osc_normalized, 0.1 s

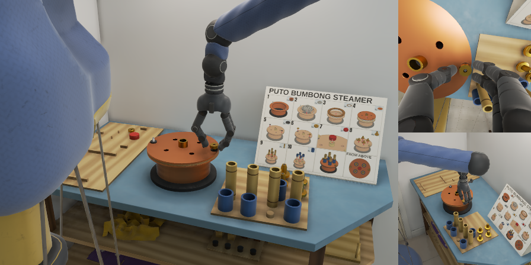R 566 -385 141, 0 -1 -100, -12 -99 1, 33, tips 0 -29 177, 15 27 178, -15 27 178. Base. Camera -616 -450 696, 91 9 -40, 10 -100 0

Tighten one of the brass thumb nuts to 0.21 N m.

[-0.003, -0.001, -0.010, -0.001, -0.002, 0.298, 0.56, 0.000, 0.000, 0.000, 0.000, 0.000, 0.000, 0.000, 0.000, 0.000, 0.000, 0.000, 0.000]
